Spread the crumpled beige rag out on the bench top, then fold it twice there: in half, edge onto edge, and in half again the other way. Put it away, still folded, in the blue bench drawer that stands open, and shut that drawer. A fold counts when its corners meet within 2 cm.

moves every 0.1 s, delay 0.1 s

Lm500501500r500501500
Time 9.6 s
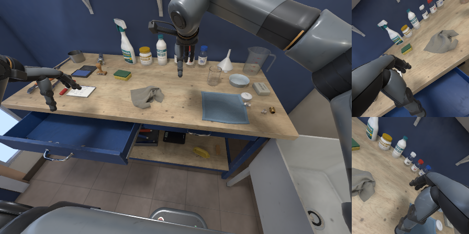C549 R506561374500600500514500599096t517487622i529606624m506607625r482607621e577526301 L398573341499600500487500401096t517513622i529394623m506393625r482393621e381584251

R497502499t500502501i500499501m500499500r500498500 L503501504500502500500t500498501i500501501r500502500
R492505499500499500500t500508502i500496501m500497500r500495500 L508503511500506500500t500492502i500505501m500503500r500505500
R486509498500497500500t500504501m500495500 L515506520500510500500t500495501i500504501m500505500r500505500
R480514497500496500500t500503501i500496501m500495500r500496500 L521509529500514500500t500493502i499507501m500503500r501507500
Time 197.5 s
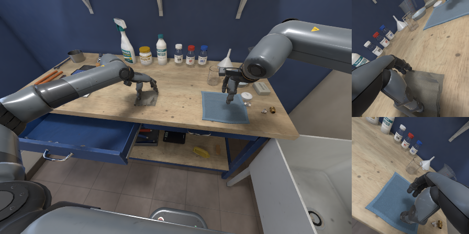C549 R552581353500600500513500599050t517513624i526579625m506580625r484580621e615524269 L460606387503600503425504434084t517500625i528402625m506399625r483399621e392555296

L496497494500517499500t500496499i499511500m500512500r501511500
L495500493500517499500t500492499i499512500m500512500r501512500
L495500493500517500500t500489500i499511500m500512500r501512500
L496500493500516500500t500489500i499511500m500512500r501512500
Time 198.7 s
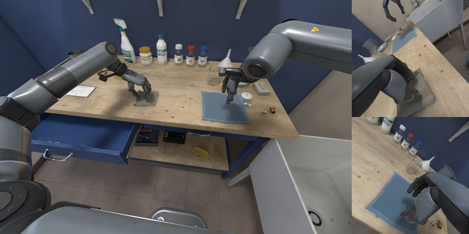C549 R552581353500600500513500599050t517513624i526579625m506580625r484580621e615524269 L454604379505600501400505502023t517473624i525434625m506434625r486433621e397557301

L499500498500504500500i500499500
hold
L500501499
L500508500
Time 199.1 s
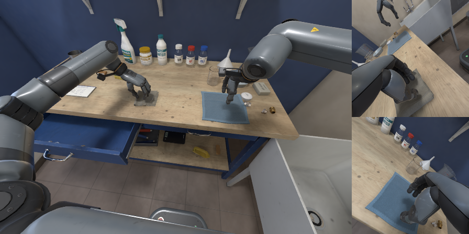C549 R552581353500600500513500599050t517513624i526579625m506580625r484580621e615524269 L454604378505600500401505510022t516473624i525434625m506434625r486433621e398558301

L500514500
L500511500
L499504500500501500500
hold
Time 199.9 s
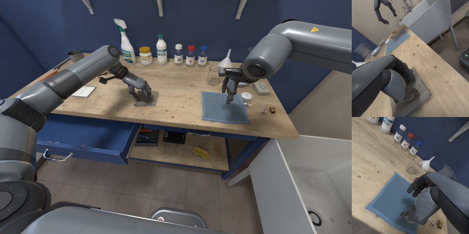C549 R552581353500600500513500599050t517513624i526579625m506580625r484580621e615524269 L454608378505600500401505510022t516473624i525434624m506434625r486433621e398560302

L500503500
L500504499
L500504499
L500504500
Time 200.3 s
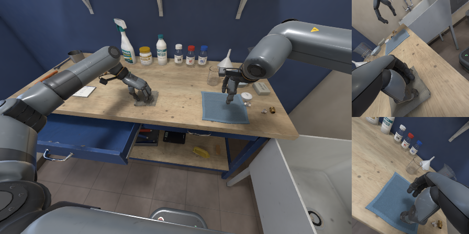C549 R552581353500600500513500599050t517513624i526579625m506580625r484580621e615524269 L454609378505600500401505510022t516473624i525434624m506434625r486433621e398560302

L500504500
L500504500
L500503500t500502500i500498500m500498500r500498500
L501503500
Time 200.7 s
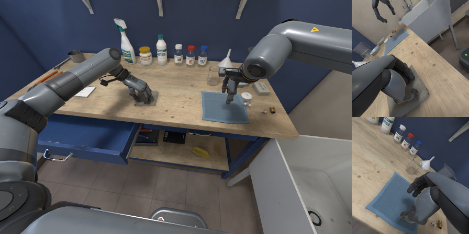C549 R552581353500600500513500599050t517513624i526579625m506580625r484580621e615524269 L454611378505600500401505510022t516473624i525434624m506434625r486433621e399561301

L503503500t500503500
L503503500t501505500i500496501m500497500r500497500
L503503500m500498500r500498500
L503503499t501507499i501493500m500495500r500495500
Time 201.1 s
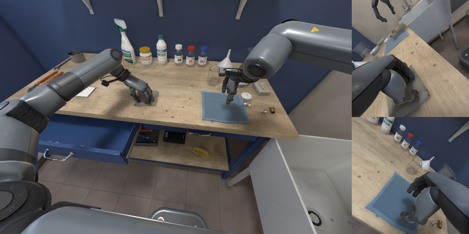C549 R552581353500600500513500599050t517513624i526579625m506580625r484580621e615524270 L454611378505600500401505510027t516476624i525432625m506432625r485431621e399561302

L503503499t500504500i500496500m500498500r500499500
L503503499t500507499i501492499m500495499r500495500
Lt501505500m500497500r500498500
L503503500t501508500i501490500m500494500r499494500
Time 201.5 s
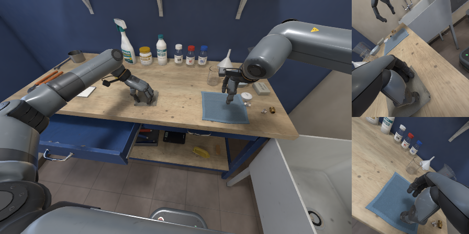C549 R552581353500600500513500599050t517513624i526579625m506580625r484580621e615524269 L456611378505600500401505510037t516481623i526427625m506428625r485428621e399561302

L503503500m500496500r500496500
L502503499t501509500i501492500m500495500r499494500
L502503499
L502503500t501509500i501494499m500495500r500495500
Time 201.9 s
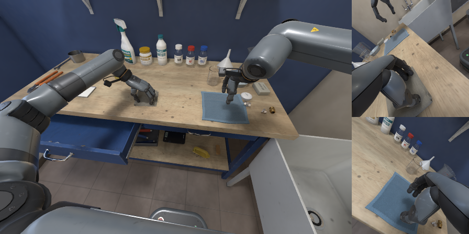C549 R552581353500600500513500599050t517513624i526579625m506580625r484580621e615524269 L457611378505600500401505510051t517487623i527418625m506422624r485422621e399561302

L502503500t501508500i500497500
L502503500t501509500i500499500m500495500r500496500
L502503499t501508500i500501501m500496500r500496500
L501503499t501509500i500500501m500495500r500495500
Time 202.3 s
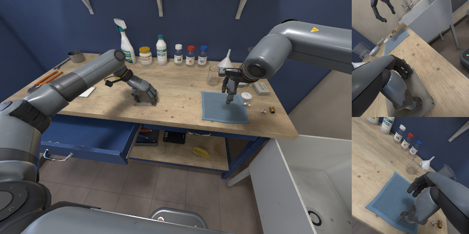C549 R552581353500600500513500599050t517513624i526579625m506580625r484580621e615524270 L458611378505600500401505510062t517493623i527413624m506417624r484417621e400562303

L501503500t500508500i500498500m500495500r500496500
L502503500t500508500i500497500m500495500r500496500
L502503500t500507500i500496500m500494500r500496500
L502503500t500507500i500496500m500495500r500496500
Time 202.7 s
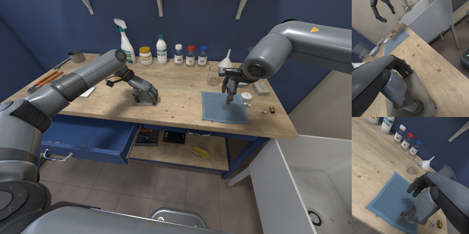C549 R552581353500600500513500599050t517513624i526579625m506580625r484580621e615524270 L459612378505600500401504510072t517500623i527412625m506412624r484412621e400562303

L502503500i500496500m500496500r500496500
L502503500t500505500i500496500m500497500r500496500
L502503500t500505499i500495500m500496500r500495500
L502503500m500496500r500496500
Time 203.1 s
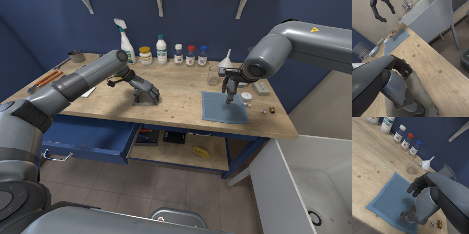C549 R552581353500600500513500599050t517513624i526579625m506580625r484580621e615524270 L461612377504600500401504510083t517507623i528407625m506406624r483407621e400562303

L501503500t500501500i500497500
hold
L500502500t500498501
Lt500497500
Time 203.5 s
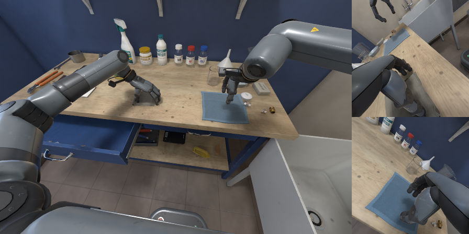C549 R552581353500600500513500599050t517513624i526579625m506580625r484580621e615524269 L462612377504600500401504510090t517510623i528403625m506403624r483403621e401562303

Lt500496500
L499501500i500501500
L500492500t500494501i500502500m500502500r500504500
L500481500500498499500t500490502i500505500m500504500r501506500
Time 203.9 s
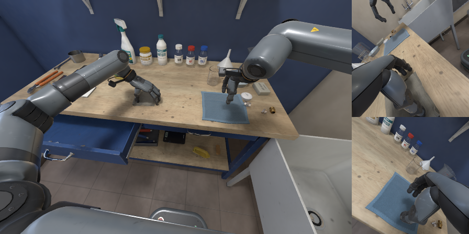C549 R552581353500600500513500599050t517513624i526579625m506580625r484580621e615524269 L461612377504600500401504510089t517508622i528403625m506403624r483403621e401562303

L501476501500492500500t500492501m500505500r500503500
L501478502500486502500t500497500i500501500m500501500r500503500
L501483502500483502500t500494500i500502500m500501500r500503500
L501488502500484502500t500498500i500504500m500505500
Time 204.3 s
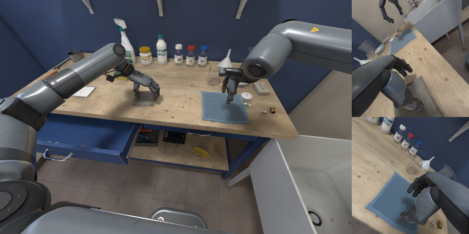C549 R552581353500600500513500599050t517513624i526579625m506580625r484580621e615524269 L462603378503600501400503499076t517499624i528407625m506407624r483408621e398558302

L500492502500488501500t500496500m500505500r500504500
L500494502500492501500t500497500i500505500m500505500r500504500
Lt500497500i500505500m500505500r500504500
L500499500500499500500t500497500
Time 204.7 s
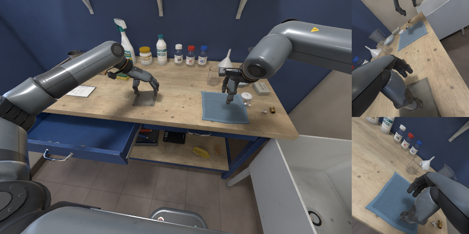C549 R552581353500600500513500599050t517513624i526579625m506580625r484580621e615524269 L462599379501600501402501480068t517496624i527411625m506411624r484412621e395556299

L500500500t500500499i500501500m500501500
Lt500495500i500502500m500501500
L500500500500499500500t500499500i500501500m500501500r500501500
L500500500500496500500t500497500
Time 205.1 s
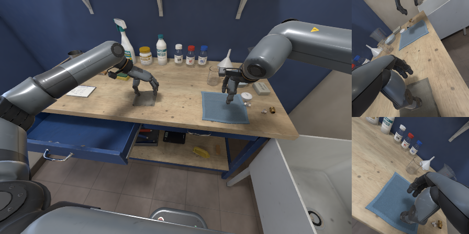C549 R552581353500600500513500599050t517513624i526579625m506580625r484580621e615524269 L462599379501600501402501479061t517492624i527415625m506414624r484415621e395556299

L500501500500493500500t500494500i500504500m500503500r500502500
L500501500500488500500t500499500i500501500m500501500
L500501500500485499500t500494500i500504500m500502500r500502500
L500501501500483499500t500501500i500501500e491493491
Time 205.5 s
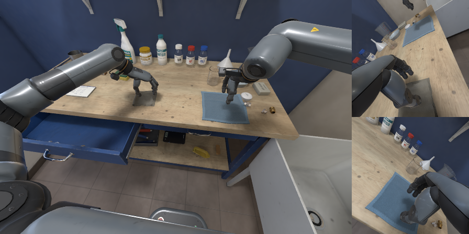C549 R552581353500600500513500599050t517513624i526579625m506580625r484580621e615524269 L462599379501600500406501466055t517489624i527417625m506416625r484416621e394555298

L500502501500482500500t500499500m500502500r500502500
L500501501501482500500
L500502500501483500500t500499500i500501500m500502500r500502500
L501502500500483499500t500497500i500502500m500501500
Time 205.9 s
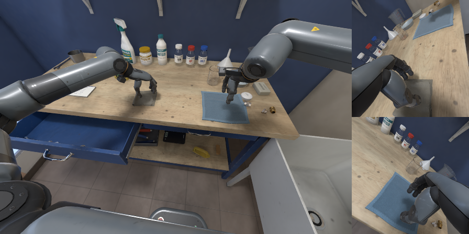C549 R552581353500600500513500599050t517513624i526579625m506580625r484580621e615524269 L462599379501600501418501442053t517488624i527419625m506418625r484418621e390553294

L500502501500482499500t500498500m500502500r500502500
L500501501500482500500t500497500i500502500m500501500
L501501501501483500500t500493500i500504500m500503500r500502500
L501501500501483500500t500499500i500501500m500501500
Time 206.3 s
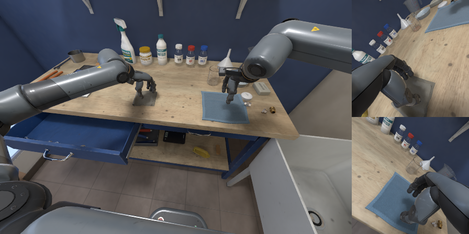C549 R552581353500600500513500599050t517513624i526579625m506580625r484580621e615524269 L462600380501600501436502423049t517485624i526421625m506420625r484420621e389552292

L500501500500482499500t500495500i500504500m500502500r500502500
L500502501500482499500t500502500i500500499
L501502501501482500500t500501500i500501500m500502500r500502499
L501502501501482500500m500502500
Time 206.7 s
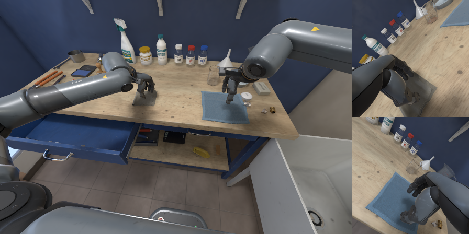C549 R552581353500600500513500599050t517513624i526579625m506580625r484580621e615524269 L462601380501600502459503409043t517482624i526424624m506422625r485422621e388554292

L501502501500482500500t500499500i500501500m500502500r500502500
L501503500500483500500t500496500m500501500e505505505
L501503500500483500500t500498500m500502500r500502500
L500503500500482500500t500496500i500502500r500501500
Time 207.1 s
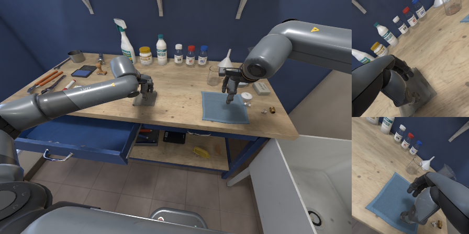C549 R552581353500600500513500599050t517513624i526579625m506580625r484580621e615524269 L462602380500600503485503401041t517481624i526424624m506424625r485424621e390557294

L500504500500483500500t500501500i500501500m500501500
L501505501501484501500
L501506500500484501500
L500505500500488500500
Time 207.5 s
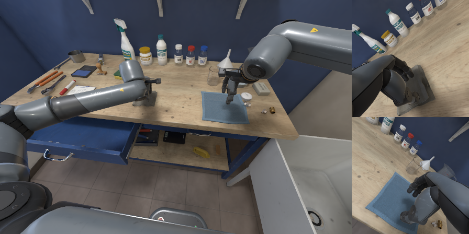C549 R552581353500600500513500599050t517513624i526579625m506580625r484580621e615524269 L463605381499600503510503401040t517481624i526425624m506425625r485424621e394560297

L500503500500492500500
hold
L500500500500499500500
hold
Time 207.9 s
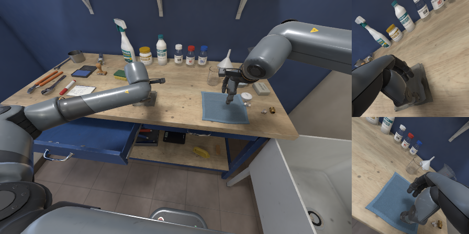C549 R552581353500600500513500599050t517513624i526579625m506580625r484580621e615524269 L462606381499600503521503402040t517482624i526425624m506425625r485424621e396563299

hold
L500502499
L501506499
L501509499
L500510500
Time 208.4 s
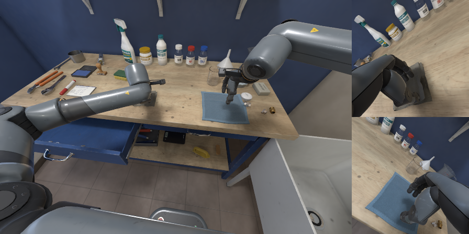C549 R552581353500600500513500599050t517513624i526579625m506580625r484580621e615524269 L463607380499600503521503402040t517482624i526425624m506425625r485424621e396563299

L500510500
L500510500
L500508500
L500506500
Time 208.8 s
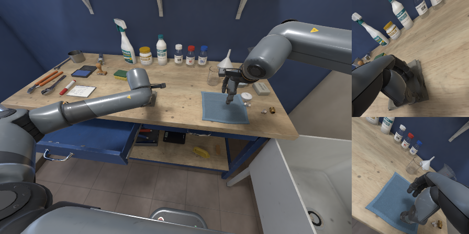C549 R552581353500600500513500599050t517513624i526579625m506580625r484580621e615524269 L463612380499600503521503402040t517482624i526425624m506425625r485424621e396565298

L499506500
hold
Lr500505500
Lt501495500i500502500m500502500r501506500
Lt501489498i500505499m500503499
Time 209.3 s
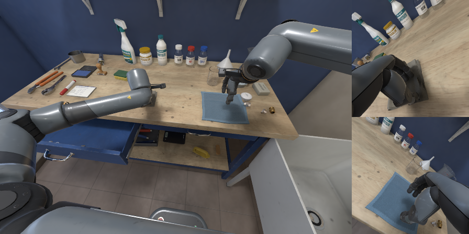C549 R552581353500600500513500599050t517513624i526579625m506580625r484580621e615524270 L463612381499600503521503402040t517482623i526425624m506425625r485425621e397565299

Lt501486498i499507499m500504499
Lt501487497m500504499r500502500
Lt501491499i500505500m500503500r500502500
Lt501494499i500504500m500504500r500503500
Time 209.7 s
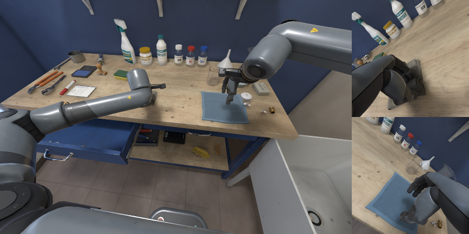C549 R552581353500600500513500599050t517513624i526579625m506580625r484580621e615524270 L463612381499600503521503402024t517471622i526432623m506429624r485431621e397566299

L500504500r500503500
Lt500496500i500504500m500504500r500504500
L499505500m500503500
Lt500497500i500504500m500503500r500503500
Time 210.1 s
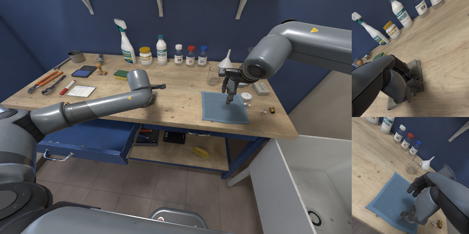C549 R552581353500600500513500599050t517513624i526579625m506580625r484580621e615524270 L463612381499600503521504402015t518465621i525435624m506432624r486434621e397566298

Lt500496499i500504499m500504499r500503500
Li500504499r500503500
L499506500t500496499r500503500
Lm500502500
hold
